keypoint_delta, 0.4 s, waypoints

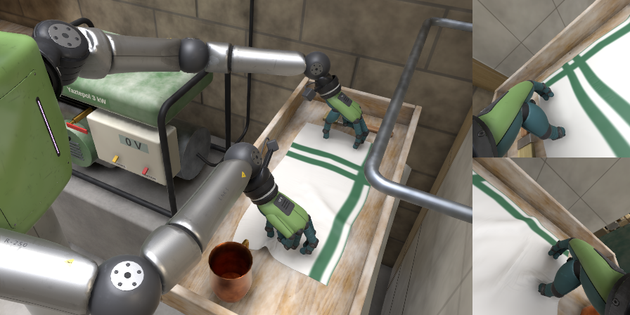R 118 704 520, 1 100 -1, 88 -1 -47, 64, tips 15 7 124, 24 86 126, 7 85 125, -10 40 64, -21 39 58. L 302 704 865, 2 100 -2, -89 3 46, 70, tips 16 -4 125, 24 -89 126, 6 -89 125, -10 -41 66, -21 -39 59. Camera 1627, 1 67 74, 100 -1 0

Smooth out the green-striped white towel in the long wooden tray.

R502493501495500499511498495t500495500i500504500m500504500r500500501l500500501 L504493512507500496499499502t497499499i500500500m500501500r500500500l500500500
